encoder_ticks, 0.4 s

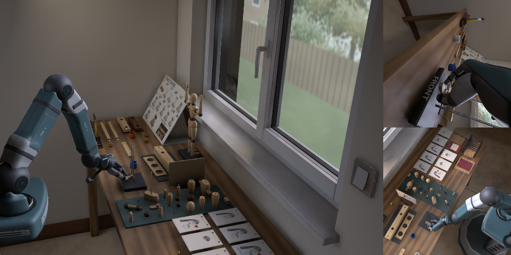R joints -45 35 129 -41 -60, 459 364 36, 73 -2 -69, 3 100 1, 16, tips 15 25 124, 15 69 126, 6 43 74. Torso joints 560. Base. Camera 342 -1376 1004, 21 90 -39, 98 -21 4
1540,2445,3515,1584,1365,16,15,25,124,15,69,126,6,43,74,560,0,0,2048

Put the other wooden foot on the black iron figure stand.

1548,2379,3575,1569,1424,17,15,25,124,15,70,125,6,43,74,560,0,0,2048
